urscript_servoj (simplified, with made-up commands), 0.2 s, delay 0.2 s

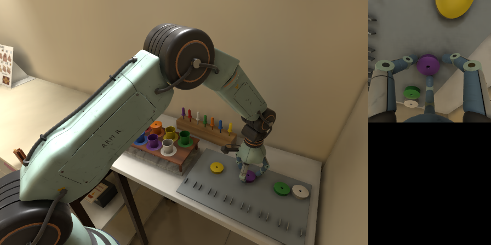R joints 16 45 87 3 41 -25, 523 -164 27, -1 0 -100, 99 11 -1, 57, tips 0 -36 146, 32 18 146, -32 19 146. Torso joints 275. Base. Camera 11 -340 644, 59 55 -60, 65 -76 -5
servoj([0.2879, 0.7880, 1.5151, 0.0494, 0.7121, -0.4293])
rq_move(153)
set_thumb([0.000, -0.036, 0.146])
set_index([0.032, 0.018, 0.146])
set_middle([-0.032, 0.019, 0.146])
set_torso([0.275])
set_base([0.000, 0.000, 0.0000])

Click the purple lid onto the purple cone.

servoj([0.2874, 0.7980, 1.5137, 0.0500, 0.7018, -0.4298])
rq_move(173)
set_thumb([0.000, -0.032, 0.146])
set_index([0.025, 0.015, 0.146])
set_middle([-0.028, 0.017, 0.146])
